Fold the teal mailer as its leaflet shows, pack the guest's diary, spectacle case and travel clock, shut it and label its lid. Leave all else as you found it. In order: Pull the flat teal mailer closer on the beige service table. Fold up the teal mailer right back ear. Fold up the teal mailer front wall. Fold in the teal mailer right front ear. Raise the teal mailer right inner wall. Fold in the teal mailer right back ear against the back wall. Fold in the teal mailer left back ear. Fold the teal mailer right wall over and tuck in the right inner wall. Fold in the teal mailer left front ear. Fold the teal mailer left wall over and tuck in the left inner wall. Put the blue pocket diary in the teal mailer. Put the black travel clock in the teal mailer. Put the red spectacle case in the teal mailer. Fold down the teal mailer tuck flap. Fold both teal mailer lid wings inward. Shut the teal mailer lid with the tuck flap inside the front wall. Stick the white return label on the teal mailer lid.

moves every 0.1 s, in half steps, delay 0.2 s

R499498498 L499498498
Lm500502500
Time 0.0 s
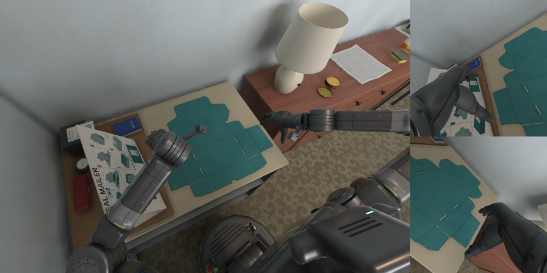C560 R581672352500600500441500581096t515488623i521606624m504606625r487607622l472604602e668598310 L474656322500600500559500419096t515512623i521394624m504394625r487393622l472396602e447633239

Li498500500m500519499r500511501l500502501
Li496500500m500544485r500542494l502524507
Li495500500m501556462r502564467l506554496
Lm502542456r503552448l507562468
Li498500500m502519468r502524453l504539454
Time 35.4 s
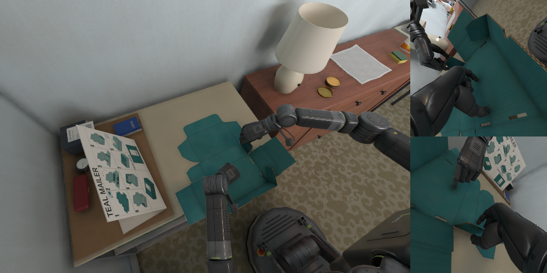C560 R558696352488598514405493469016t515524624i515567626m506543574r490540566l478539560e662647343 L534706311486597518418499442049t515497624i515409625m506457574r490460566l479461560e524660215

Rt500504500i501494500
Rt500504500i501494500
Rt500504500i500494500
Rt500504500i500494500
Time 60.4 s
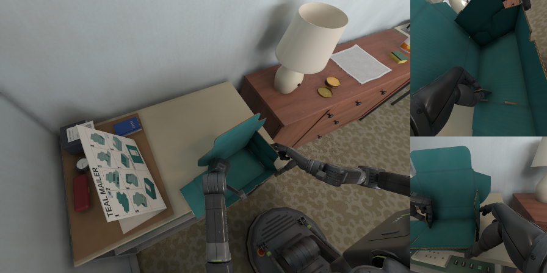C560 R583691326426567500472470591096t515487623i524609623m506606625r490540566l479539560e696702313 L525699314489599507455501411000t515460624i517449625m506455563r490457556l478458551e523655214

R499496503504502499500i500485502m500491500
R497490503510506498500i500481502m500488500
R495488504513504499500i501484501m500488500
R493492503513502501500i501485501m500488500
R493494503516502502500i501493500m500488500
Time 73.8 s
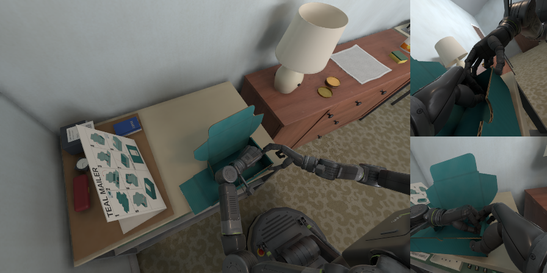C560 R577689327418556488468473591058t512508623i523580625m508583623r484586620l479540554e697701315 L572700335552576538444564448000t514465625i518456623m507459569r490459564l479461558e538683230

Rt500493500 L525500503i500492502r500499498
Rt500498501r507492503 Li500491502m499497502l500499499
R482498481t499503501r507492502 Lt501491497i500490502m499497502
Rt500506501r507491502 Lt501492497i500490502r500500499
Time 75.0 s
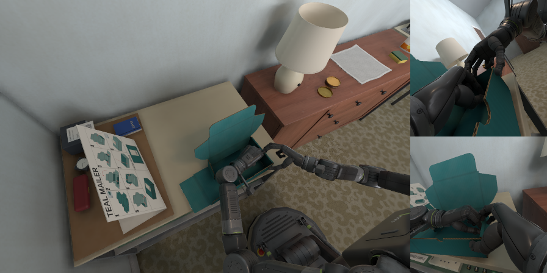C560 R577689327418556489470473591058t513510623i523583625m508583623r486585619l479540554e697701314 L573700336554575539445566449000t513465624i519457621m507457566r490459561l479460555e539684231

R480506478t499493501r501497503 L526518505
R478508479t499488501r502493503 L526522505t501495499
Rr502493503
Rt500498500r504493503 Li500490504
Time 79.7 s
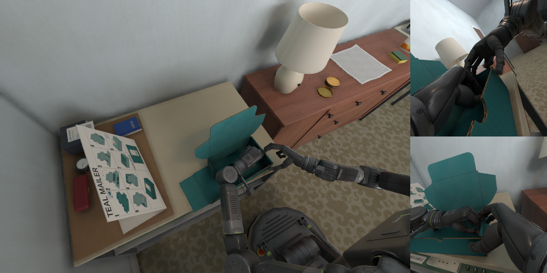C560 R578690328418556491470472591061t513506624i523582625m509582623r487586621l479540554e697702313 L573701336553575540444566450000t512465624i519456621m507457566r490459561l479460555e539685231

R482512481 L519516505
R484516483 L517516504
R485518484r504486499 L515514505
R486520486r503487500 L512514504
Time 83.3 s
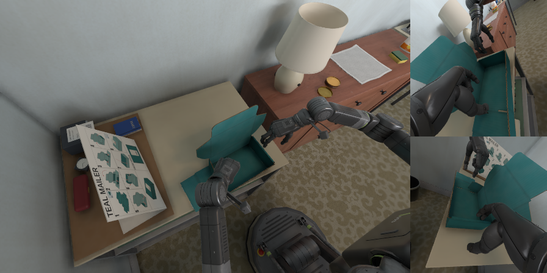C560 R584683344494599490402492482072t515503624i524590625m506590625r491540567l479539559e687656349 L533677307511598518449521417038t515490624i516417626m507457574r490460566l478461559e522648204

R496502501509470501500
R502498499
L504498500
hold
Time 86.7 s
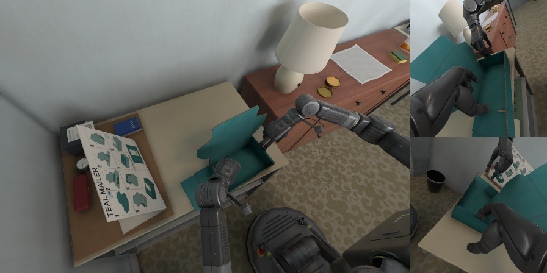C560 R584688346497600495412495452072t515503624i524590625m506589625r491540567l479539559e678656347 L533677306511598518449521417038t515490624i516417626m507457574r490460566l478461559e522648204

R478462483m500501499
R486470486m500495497
hold
Rm500497498
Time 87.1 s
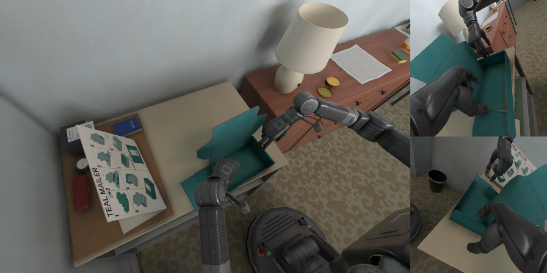C560 R581684344502600495412499452075t515503624i524590625m506596629r491540567l479539559e674652347 L533678306511598518449521416038t515490624i516417626m507457574r490460566l478461559e522648204

Rm500499499
hold
Rt500499500i499503500m500494499
Rt500494500i497508500m499478491
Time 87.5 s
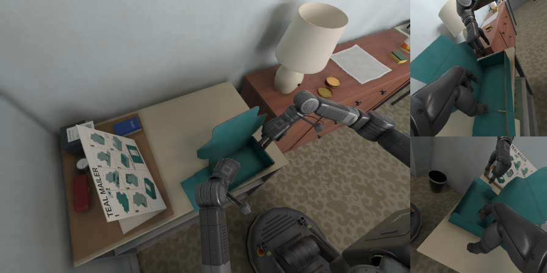C560 R581682344502600495412500452073t515503624i524590625m506591625r491540567l479539559e674651347 L533677306511598518449521417038t515490624i516417626m507457574r490460566l478461559e522648204

Rt500489500i494512499m499458470
Rt500487499i493512498m500461455
Rt500491499
hold
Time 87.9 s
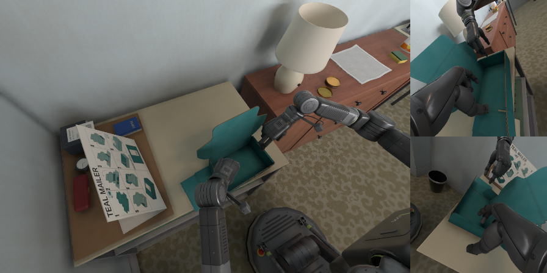C560 R580682344502600495412500452070t515497624i521598625m505566615r491540567l479539559e674651347 L533677306511598518449521417038t515490624i516417626m507457574r490460566l478461559e522648204

Rm500498493
Rm500500495
Rm500500496
R501498497t500501500i499494501
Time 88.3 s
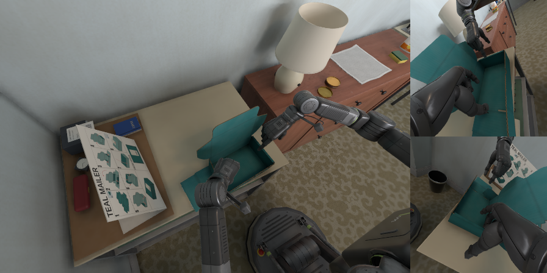C560 R580682344502600495412500452071t515488623i516605624m506544578r491540567l479539559e674651347 L533677306511598518449521417038t515490624i516417626m507457574r490460566l478461559e522648204

R475494480509504501500t500506501i499486502
R442492459522510502500t500512501i500483501
R432494448529512501500t500515501i500486501
R440500453526512500500t500513500i500488500
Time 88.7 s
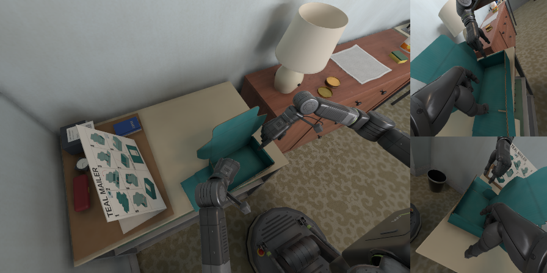C560 R578682342502600497412501453066t515490624i515599625m506544574r491540567l479539559e672650347 L533677306511598518449521417038t515490624i516417626m507457574r490460566l478461559e522648204

R462514470519510499500t500512500i500494500
R484526487512506497500t500506500i500495500
R498522494507502497500t500505500
Rt500499500i500499500 Le504522505
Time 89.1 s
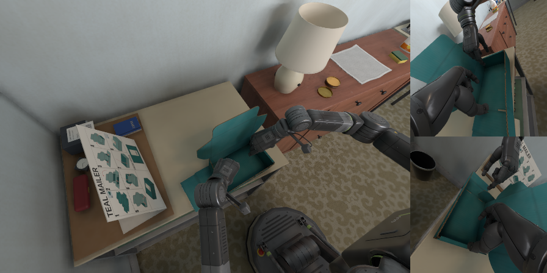C560 R565683334503599515408509462041t515507624i515582625m506544574r491540567l479539559e661647343 L533677306511598518449521417038t515490624i516417626m507457574r490460566l478461559e522648204

R502498499t500506500i501494500m500500499r499500499 Le508540510
Rt499500500i500499500m501500500 Le510546513
Rt500503500i500498500m501500500 Le512548514
Ri500503500m500500501 Le515552520
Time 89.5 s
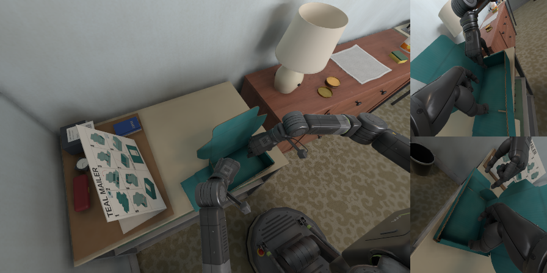C560 R565686333505598519408512463036t515510624i515579625m506544574r490540566l479539559e660647342 L533677306511598518449521417038t515490624i516417626m507457574r490460566l478461559e523652205

Ri500502500 Le516552524
Le520554529
Le522556532
R501506497502502499500 L490502485496494500500e519540514
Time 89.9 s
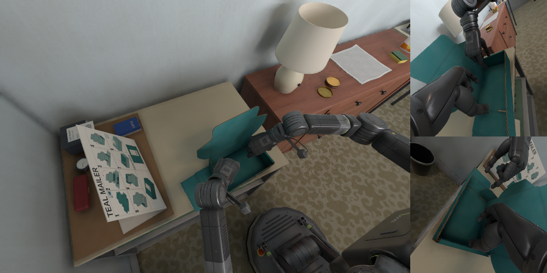C560 R565686333505598518408512463033t515513624i515579625m506544574r490540566l478539559e660647342 L533677306511598518449521417038t515490624i516417626m507457574r490460566l478461559e526663209

R500522496504502499500 L461510456488484498500e509508475
R497536493506502498500 L450520436487478494500
R500548494 L469540433489480489500
R501554497e500522496 L496558448492484486500
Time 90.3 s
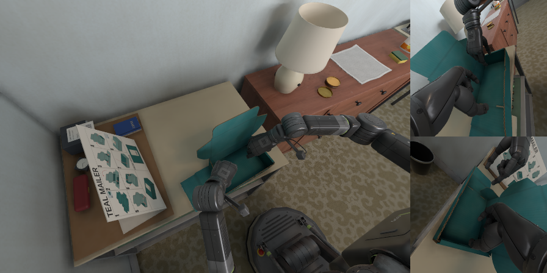C560 R564688333506598520408513464033t515513624i515580625m506544575r490540566l478539559e660648342 L529679302511598515454518413038t515490624i516417626m507457574r490460566l478461559e530670210

R503554503 L517570467492488486500
R503546501 L522566495494494491500
R504532499 L510548530
R502522499 L496526555498502501500
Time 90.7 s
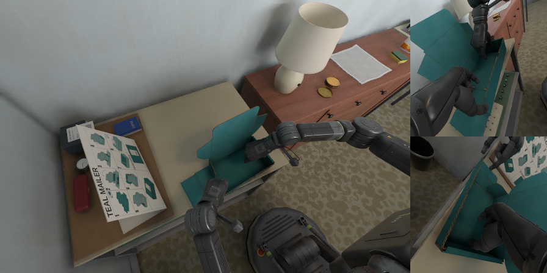C560 R564700333507597521408514465033t515513624i515580625m506544575r490540566l478539559e660653340 L526691290519598510467516407038t515490624i516417626m507457574r490460566l478461559e535674198

R502522499 L490508567500504500500
R504520500 L497498568501506497500t500499501
Ri500503501 L516496567500506494500
Ri501504501 L537498559499502492500t500496501
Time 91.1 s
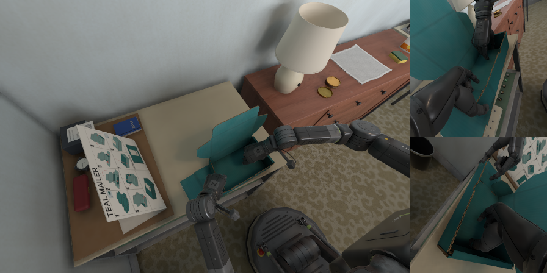C560 R564705333506598521407513465032t515513624i515578625m506544575r490540566l478539559e660656339 L526698300521597508467515407040t515492624i516417626m507457574r490460566l478461559e534677207

Ri501505501 L553498546500498494500t501495500
Ri501506501 L562498527499490498500
L564500504500482504500t502495500
Ri502507501 L547498494506480510500
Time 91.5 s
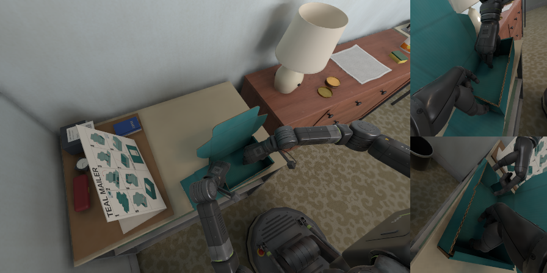C560 R563705332504598521407512464032t515513624i514577625m506544575r490540566l478539559e660656339 L533698312526596507466516407040t514491625i516417626m507457574r490460566l478461559e534679219

Ri502508501 L505492496517482515500
Ri502508501 L468490502523484519500
R504518500i502508501 L456490503525484520500t501501500
L453490491523484521500
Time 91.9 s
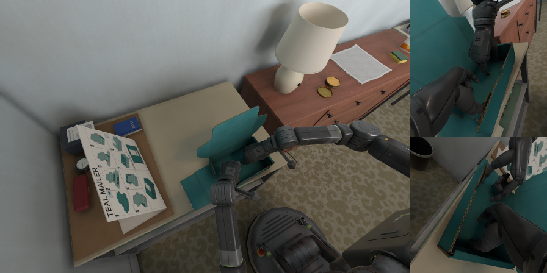C560 R564705333504598521407511465032t515513624i515578625m506544575r490540566l478539559e660656340 L541698313518597515477519405035t515486625i516417626m507457574r490460566l478461559e537682212

Ri502509501 L447492470522484521500t501502500e524508443
Ri501510501 L450494451523486521500t500502500
L463496440525490518500t499502500
Ri501511501 L476496434526492517500
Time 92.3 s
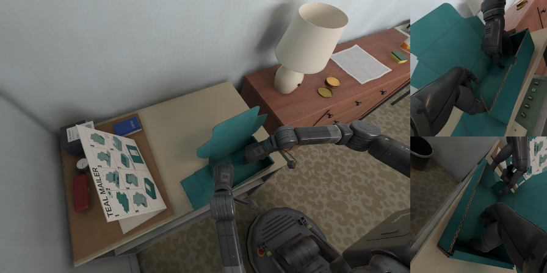C560 R563705333504598521407511465032t515513624i515578625m506544575r490540566l478539559e660656339 L529696311500594534484533407036t516487625i516417626m507457574r490460566l478461559e541683202

L485496431528496517500
Ri501512501 L487502430531498518500
L486510432530500516500
Ri501513500 L486520434530500516500
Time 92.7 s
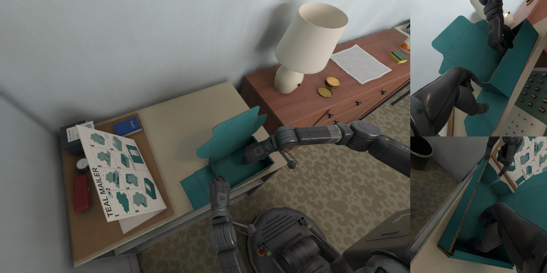C560 R564705333504598521407511465032t515513624i515578625m506544575r490540566l478539559e660656339 L523694297485584552484550415037t515489625i516417626m507457574r490460566l478461559e553687185

L487530441528502517500
L486544450529504512500
Ri502513500 L487558468526512500500
Ri502513500 L485558491524516495500
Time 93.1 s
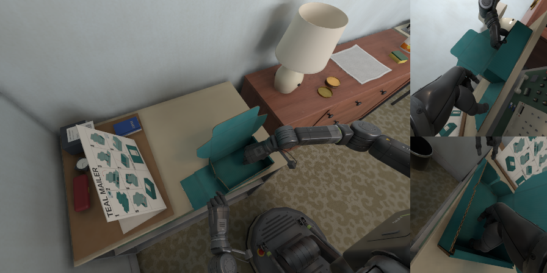C560 R564705333504598521407512465033t515513624i515579625m506544575r490540566l478539559e660656339 L519698283476568570477566428037t515489625i516417626m507457574r490460566l478461559e574695178

Ri502513500 L481534518516514498500
Ri502514500 L479512534509512501500
L478506537507512501500
L480490532507514501500
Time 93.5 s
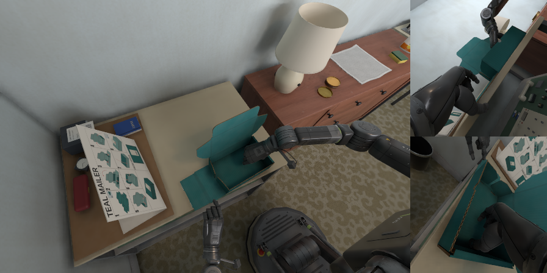C560 R564705333504598521407512465033t515513624i515579625m506544575r490540566l478539559e660656339 L516707280483554583472578444037t515489625i516417626m507457574r490460566l478461559e579702188

Ri501515500 L485456521506518500500
L491430515506518498500
Ri501516500 L499418518503518497500
L509418527504516499500t494492500
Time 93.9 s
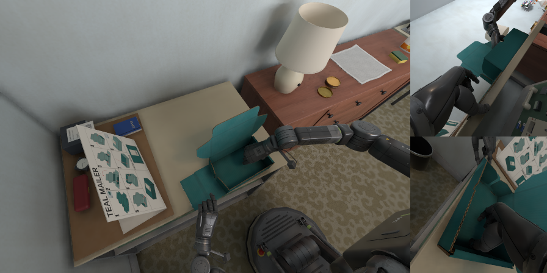C560 R564705333504598521407512465033t515513624i515579625m506544575r490540566l478539559e660656339 L513704286492549587466581452041t518493625i516417626m507457574r490460566l478461559e570702195

L517424532502512499500t496493500e468482500
L525430535497506497500
Ri502517500 L534436542492502490500t499494499
L541448548492498486500
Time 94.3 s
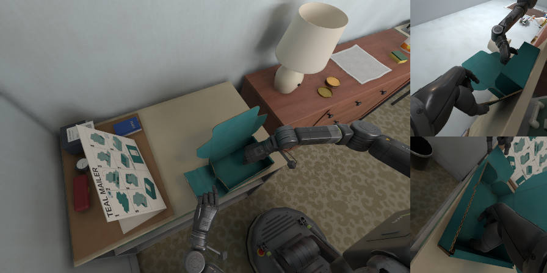C560 R564705333504598521407512465033t515513624i515579625m506544575r490540566l478539559e660656339 L514688291503547588462582457039t514491625i516417626m507457574r490460566l478461559e562698196

L545458553491496484500
Ri501517499 L547468557492496486500
L548478560495494487500t501498500
Ri501517499 L550494560492490490500e485490500
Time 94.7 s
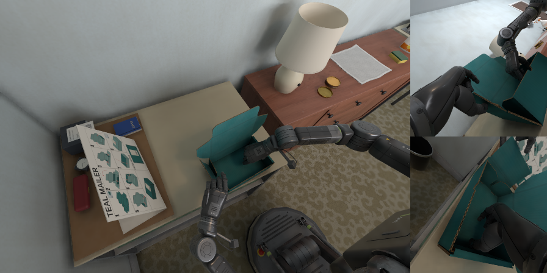C560 R564705333504598521407512465033t515513624i515579626m506544575r490540566l478539559e660656339 L523676300507553585470582452036t513488624i516417626m507456574r490460566l478461559e557695195

L550514555488490496500t502500501e483486494
L545538547487490501500t503500501e490490496
Ri501518499 L535560533488492503500t505499501
L517544515494494500500t506500501
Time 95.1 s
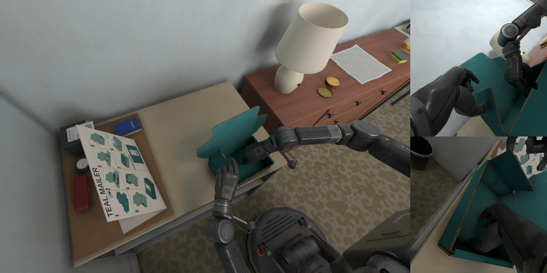C560 R564705333504598521407512465033t515513624i515579625m506544575r490540566l478539559e660656340 L533675312505558581478580444036t511488624i516417626m507456574r490460566l478461559e553692195

L490480496504500494500
L477444486510504492500t504504500
L484462492t502504500
Lt502504500
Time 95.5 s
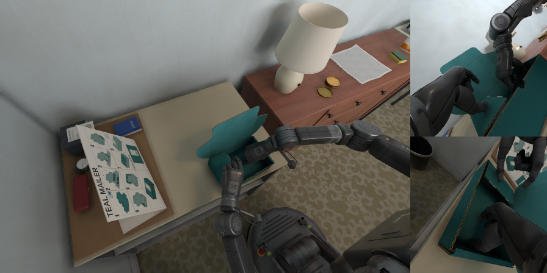C560 R564705333504598521407512465033t515513624i515580625m506544575r490540566l478539559e660656339 L537680315503561579481578441034t516485625i516417626m507456574r490460566l478461559e554692195

Ri501518500 Lt501503500
Lt500503500
hold
hold
L497504503t500502500
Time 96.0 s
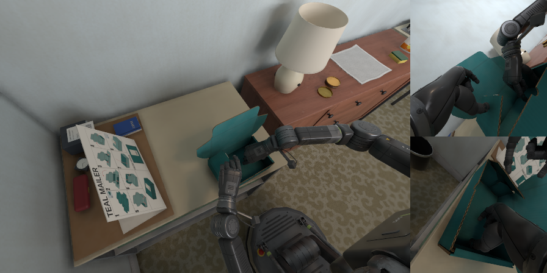C560 R564705333504598521407512465033t515513624i515580625m506544575r490540566l478539559e660656339 L535675314505559581481580443037t517489625i516417626m507456574r490460566l478461559e553692195

hold
L497502503t499502500
Lt499502499
Lt499502499
L496500501
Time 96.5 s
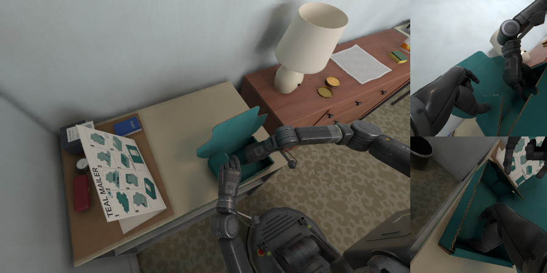C560 R564705333504598521407512465033t515513624i515580625m506544575r490540566l478539559e660656340 L535675314505559581482580443038t516489625i516417626m507456574r490460566l478461559e553692196

L469490482503502497500t499502500
L435478457507506491500
L414490446509510485500
L406510449510512481500
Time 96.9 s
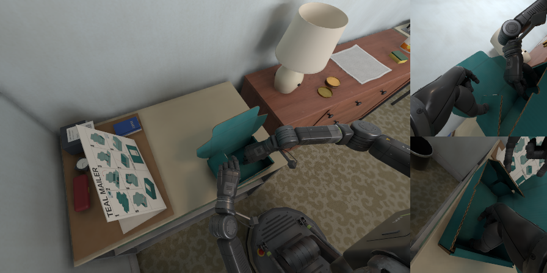C560 R564705333504598521407512465033t515513624i515580626m506544575r490540566l478539559e660656340 L532674313506558581482581444038t515490624i516417626m507456574r490460566l478461559e553692196

Rt500501500 L406528454506512483500t500500501
Rt500510499i501491500m500500498r500501499 L409540457501510487500t501498501e470482521
Rt501523496i502472497m500500497r500500497l501500498 L417552460495508493500t501498500
Rt503536490i505456492m500500497 L427562465492504497500
